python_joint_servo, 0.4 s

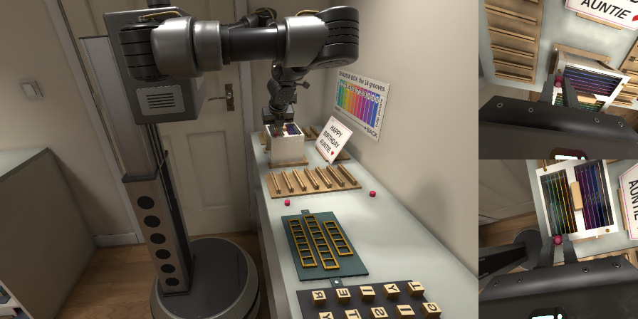R joints 90 7 -110 114 -45 -14 -80, 391 68 155, 0 46 -89, 100 1 0, 17. L joints 101 29 -119 112 -64 1 -9, 475 218 160, -1 -1 -100, 1 -100 1, 17. Torso joints 809. Base. Camera 235 -813 515, 0 88 -47, 100 -4 -8
right.servo_j([1.575, 0.118, -1.916, 1.987, -0.783, -0.243, -1.393])
right.gripper.move(0.017)
left.servo_j([1.767, 0.508, -2.084, 1.960, -1.115, 0.013, -0.156])
left.gripper.move(0.017)
torso.move(0.809)
base.move(0.000, 0.000, 0.000)

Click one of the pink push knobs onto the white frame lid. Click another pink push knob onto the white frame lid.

right.servo_j([1.550, 0.117, -1.928, 1.968, -0.771, -0.255, -1.419])
right.gripper.move(0.000)
left.servo_j([1.766, 0.509, -2.085, 1.956, -1.114, 0.014, -0.160])
left.gripper.move(0.000)
